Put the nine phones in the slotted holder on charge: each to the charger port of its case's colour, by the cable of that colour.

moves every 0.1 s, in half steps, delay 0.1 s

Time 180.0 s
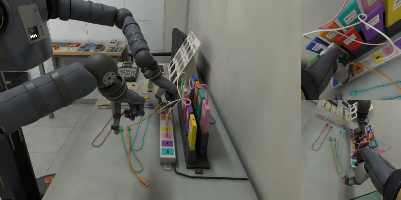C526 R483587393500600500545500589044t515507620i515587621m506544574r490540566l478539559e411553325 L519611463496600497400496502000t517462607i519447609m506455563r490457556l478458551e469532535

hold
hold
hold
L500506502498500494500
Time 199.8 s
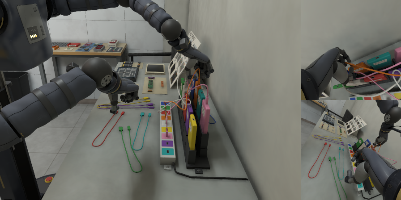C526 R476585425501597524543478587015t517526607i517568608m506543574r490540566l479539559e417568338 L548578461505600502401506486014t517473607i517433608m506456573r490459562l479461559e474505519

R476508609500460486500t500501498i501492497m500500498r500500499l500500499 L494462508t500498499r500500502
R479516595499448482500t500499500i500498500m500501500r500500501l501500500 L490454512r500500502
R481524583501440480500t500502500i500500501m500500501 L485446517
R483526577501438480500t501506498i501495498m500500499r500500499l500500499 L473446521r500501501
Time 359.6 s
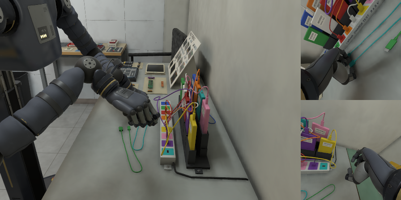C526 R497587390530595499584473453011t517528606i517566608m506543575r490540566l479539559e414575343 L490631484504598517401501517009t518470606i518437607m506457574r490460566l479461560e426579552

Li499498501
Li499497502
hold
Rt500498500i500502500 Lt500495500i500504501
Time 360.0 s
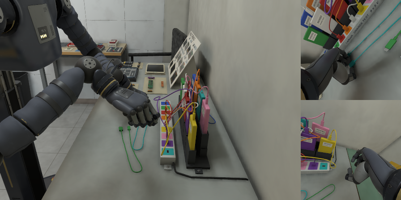C526 R497587390530595499584473453011t517528606i517566608m506543575r490540566l479539559e414575343 L490631484504598517401501517009t518470606i518437607m506457574r490460566l479461560e426579552

hold
Li501505500
Lt500498498i500502499r500500499
Lt501491495i502508496m500500497r500500497l500499498
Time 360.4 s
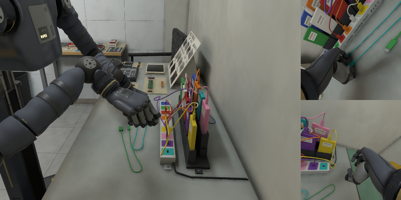C526 R498587390530595499584473453014t517527606i517568608m506543575r490540566l479539559e414575343 L490631484504598517401501517005t517468607i518440608m506457574r490460566l479461560e426579552

L498506500500500502500t502484491i503514491l501500497
R500498508498498500500 L498500500t502483491i503515491m500500497r500500497l501499497
R501494520496492498500 L498494500t502482490i503517491m500500497r500500497l501499498e508496504
R506492534494484496500 L500484500m500500497r500500497l500500498
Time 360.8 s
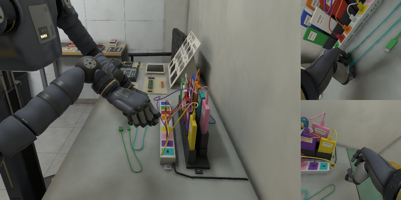C526 R498587391530595498584472454014t517526606i517568608m506543575r490540566l479539559e415576343 L490631484503599517401500517004t517467606i519440607m506457571r490460563l479460556e426579553

R512488543490478497500 L502472500m500500497r500500497l500500498
R513488551486472495500 L502462500500504500500t502486492i502513493m500500497r500500497l500500498
R511488554486468493500e526492505 L500456502500510502500t501490495i501509495m500500497l500499498
R509488554484466493500 L500450500496522502500t501492495i501507496m500500497r500499497l500499498
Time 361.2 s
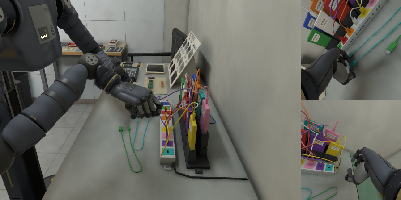C526 R500585400534594496590466472014t517526606i517568608m506543575r490540566l479539559e420576346 L490625485503599517402500519004t518467607i518441608m506456567r490460559l479460554e428577555

R507486550484464493500 L500448496494536504500m500500497l500499498
R503488550484462493500 L500448492490548507500l500499498
R501490548484462493500 L501448486486558507500t501491495i502509495m500499498r499499499
R500490544484464493500 L503452478482560507500t501489494i502510494
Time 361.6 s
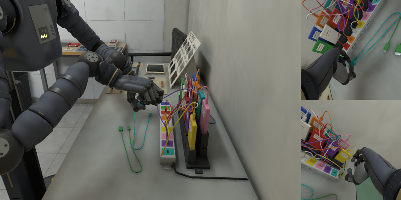C526 R501582411540591494592460501014t517526606i517568608m506543575r490540566l479539559e424574345 L490614483504599511411498546004t518467606i518440608m506456564r491459557l478458551e432567564

R498490542484464493500 L503456472478560509500t501487493i502512493m500499499r499498499
R496490542484462493500 L504462464471558512500t502485492i503514492
R494490542484462493500 L506470456463552514500t502484491i503515491
R490490541484464493500e521478487 L507478450457544516500t502482490i504517490
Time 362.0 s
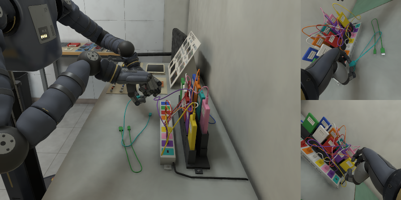C526 R501580420547588494585457531014t517526606i517568608m506543575r490540566l479539559e428571344 L490605476498600493439504579005t518467606i518440608m506455562r490457556l478458551e438558568

R488490541484464493500e521476489 L509482445451534519500
R484492541484462495500 L511484443445522523500t502481489
R480494543484462495500 L511488445441510527500
R474498543484464493500 L507490446441500529500
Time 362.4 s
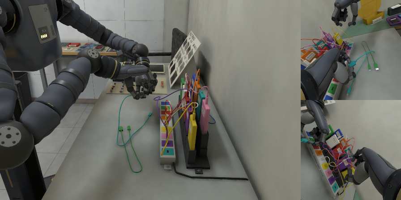C526 R499578429552585496571459557014t517526606i517568608m506543575r490540566l479539559e432566342 L491601463479589460455527585005t518467607i518440608m506455562r490457556l478458551e441562562

R470502546486464493500 L505490444444490531500t502483490i504516490
R466506540486468495500 L503492446452484531500t501484492i503514492
R462510530488474495500 L501494452459484528500t501485492
R467512522492480496500 L502494460469486522500t500490495i502510495
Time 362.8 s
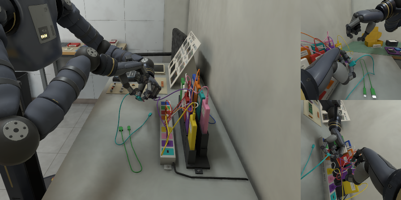C526 R492578438557582500552464577014t517526606i517568608m506543575r490540566l479539559e435565343 L492598451467562429441545567004t518467607i518440608m506455562r490457556l478458551e436575552

R481510517496486498500 L500494468479488517500i502509496
R493508512496492498500 L501496478489492511500t501491495
R498504506498496500500
hold
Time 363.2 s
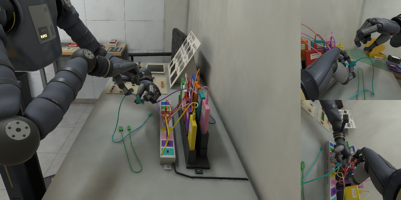C526 R489580442558581502544466583014t517526606i517568608m506543575r490540566l479539559e435565343 L492597444466548419432547556004t517467606i519440608m506455562r490457556l478458551e433579547

hold
R500500500
hold
hold
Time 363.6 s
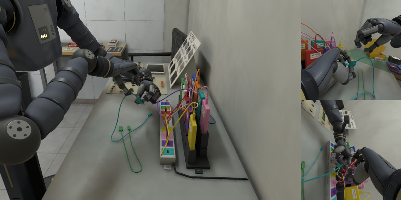C526 R489580442558582502544466583014t517526606i517568608m506543575r490540566l479539559e435565343 L492597444466548419432547556004t518467606i519441608m506455562r490457556l478458551e433579547

hold
hold
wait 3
R506514504500498500500t500505500i500495500
R512528507502498502500
